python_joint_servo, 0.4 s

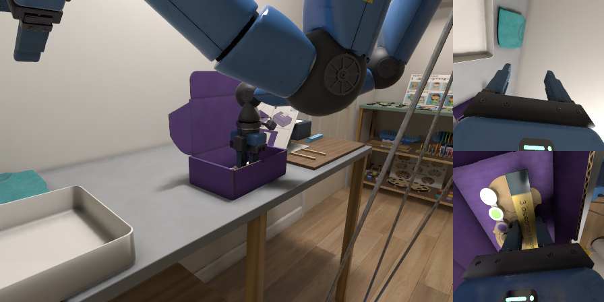R joints -30 11 73 0 -84 -59, 442 -4 23, 0 0 -100, -100 2 0, 30. L joints 52 6 125 41 -88 -126, 477 481 364, 84 0 -54, 54 0 84, 70. Torso joints 819. Base. Camera -21 600 311, 64 -71 -28, -74 -67 0
right.servo_j([-0.527, 0.198, 1.273, 0.005, -1.473, -1.027])
right.gripper.move(0.030)
left.servo_j([0.901, 0.101, 2.183, 0.717, -1.530, -2.208])
left.gripper.move(0.070)
torso.move(0.819)
base.move(0.000, 0.000, 0.000)

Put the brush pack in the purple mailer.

right.servo_j([-0.532, 0.198, 1.271, -0.003, -1.470, -1.022])
right.gripper.move(0.041)
